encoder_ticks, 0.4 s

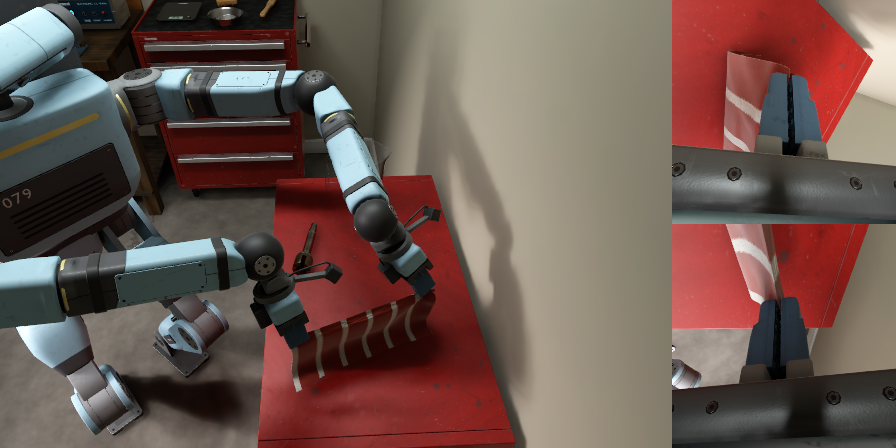R joints 100 -6 -105 59 -94 72 -1, 725 124 128, 39 0 -92, 86 -36 36, 2. L joints 97 38 -101 73 64 -67 -66, 826 365 133, 54 24 -80, 82 -37 44, 2. Torso joints 256. Camera 1067 -150 826, -48 53 -70, 74 67 0
3189,1978,850,2723,977,2862,2036,2,3147,2482,895,2878,2775,1284,1299,2,256

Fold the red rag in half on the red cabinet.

3222,1945,739,2853,826,2829,2244,0,3100,2590,892,3035,2609,1391,1478,0,257
